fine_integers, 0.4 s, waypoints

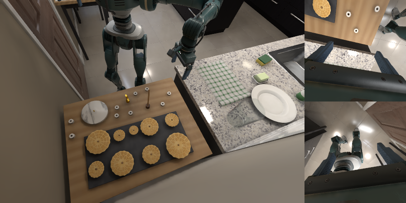R 235 -168 364, 0 0 -100, 0 -100 0, 110. L 383 471 250, 1 -1 -100, -79 -61 0, 110. Base. Camera 880 443 758, -47 -8 -88, -28 96 7
23453,-16804,36382,31409,-51,8,11000,38265,47142,25030,28136,-13894,181,11000,0,0,0

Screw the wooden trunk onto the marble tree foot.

23433,-16851,36355,31416,-50,4,11000,38209,47101,25068,28148,-13894,185,11000,5173,-3293,-1761
